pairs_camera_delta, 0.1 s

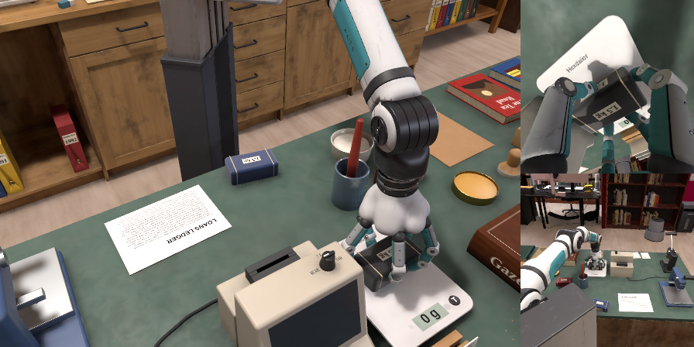R 216 141 712, 9 82 57, 51 45 -73, 60, tips 0 -38 148, 60 -19 147, 20 32 145, -20 32 146, -60 -18 147. Camera 629, -1 -76 -65

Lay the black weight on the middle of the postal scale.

position x=+0 y=+1 z=+0 rotation rx=-0.3 ry=-0.1 rz=+0.2 grip=-15 thumb thumb_x=+0 thumb_y=+31 thumb_z=-15 index index_x=-37 index_y=+11 index_z=-8 middle middle_x=-10 middle_y=-30 middle_z=-14 ring ring_x=+10 ring_y=-30 ring_z=-14 little little_x=+36 little_y=+11 little_z=-8
